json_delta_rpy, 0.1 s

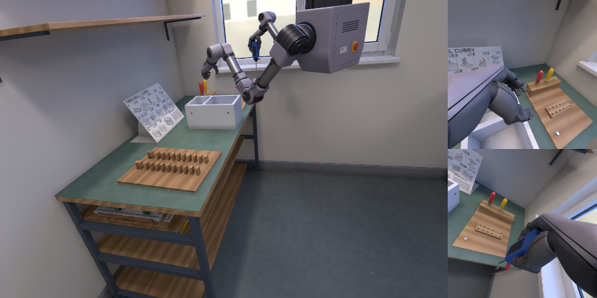R 693 -175 1189, 1 0 -100, 93 37 1, 36, tips 15 22 124, 23 72 125, 5 73 124, -13 73 122, -33 69 109. L 648 236 1117, 30 -59 -75, -87 -50 5, 39, tips 15 -20 125, 23 -74 126, 5 -74 125, -13 -75 122, -34 -75 109. Base. Camera -698 1110 1417, 74 -49 -47, -59 -80 -11

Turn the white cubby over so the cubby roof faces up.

{"right": {"grip": 0.22}, "base": {"forward": -11.4, "left": 1.5, "turn_left": 2.0}}
